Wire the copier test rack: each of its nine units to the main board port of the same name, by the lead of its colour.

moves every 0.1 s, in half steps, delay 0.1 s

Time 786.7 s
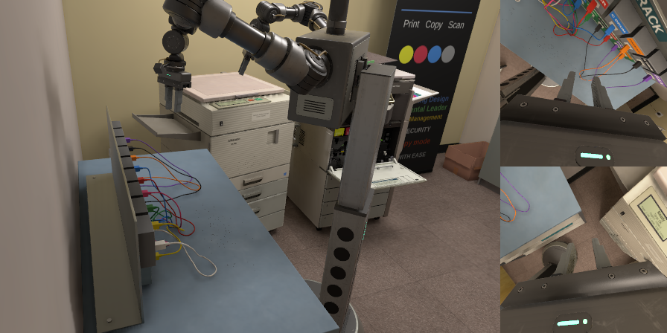C525 R489603721466594496489500599032e566535750 L437604569495600493422500562032e457516518

hold
hold
hold
hold
hold
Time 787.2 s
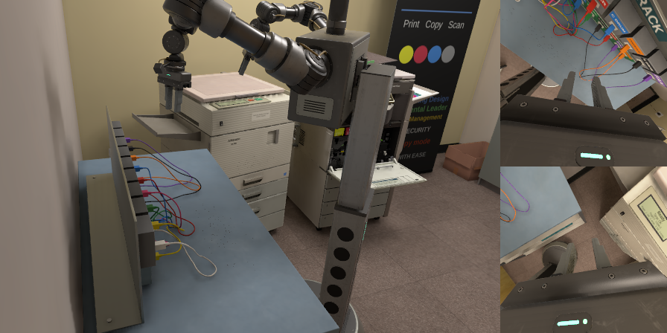C525 R489603721466594496489500599032e566535750 L437604569495600493422500562032e457516518

hold
hold
hold
hold
hold
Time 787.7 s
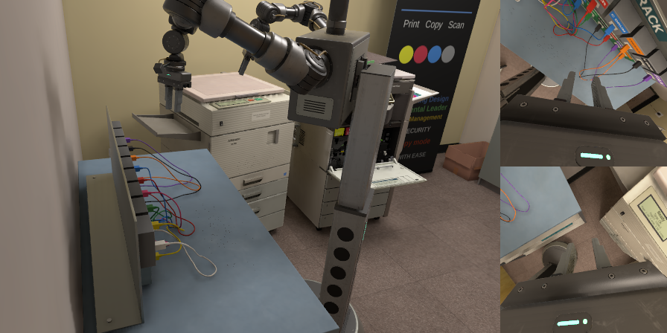C525 R489603721466594496489500599032e566535750 L437604569495600493422500562032e457516518

done
